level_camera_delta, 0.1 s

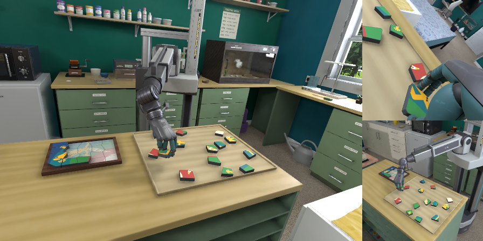R -20 419 681, 0 100 1, 71 1 -71, 41, tips 15 16 122, 24 73 123, 6 71 122, -8 28 68, -16 30 58. Base. Camera 490, 4 38 92, 100 -9 0

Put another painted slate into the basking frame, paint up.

R471498500499519501485t501512498i499492499m500496499r500500496l500501499 B500500500
